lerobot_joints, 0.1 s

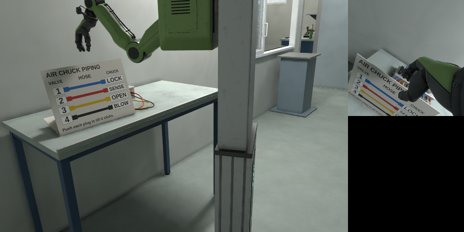R joints 49 12 93 -109 17, 634 -262 1229, -2 5 -100, 92 -40 -4, 38, tips 15 18 124, 24 72 125, 6 71 125, -10 40 65. Torso joints 871. Base. Camera -207 906 1343, 31 -89 -32, -95 -32 -4
{"j1.pos": 49.3, "j2.pos": 12.0, "j3.pos": 93.3, "j4.pos": -109.2, "j5.pos": 17.5, "grip.pos": 40, "thumb_x.pos": 15.2, "thumb_y.pos": 18.2, "thumb_z.pos": 124.4, "index_x.pos": 23.8, "index_y.pos": 71.7, "index_z.pos": 125.3, "middle_x.pos": 6.3, "middle_y.pos": 71.2, "middle_z.pos": 125.3, "ring_x.pos": -9.9, "ring_y.pos": 40.0, "ring_z.pos": 64.5, "t1.pos": 871.5, "forward.pos": 0.0, "left.pos": 0.0, "turn_left.pos": 0.0}

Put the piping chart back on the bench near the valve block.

{"j1.pos": 47.9, "j2.pos": 11.7, "j3.pos": 101.9, "j4.pos": -113.0, "j5.pos": 17.3, "grip.pos": 47, "thumb_x.pos": 15.2, "thumb_y.pos": 14.2, "thumb_z.pos": 124.4, "index_x.pos": 23.8, "index_y.pos": 77.7, "index_z.pos": 125.3, "middle_x.pos": 6.3, "middle_y.pos": 78.2, "middle_z.pos": 125.3, "ring_x.pos": -9.9, "ring_y.pos": 40.0, "ring_z.pos": 64.9, "t1.pos": 871.5, "forward.pos": -0.1, "left.pos": 0.0, "turn_left.pos": 0.0}
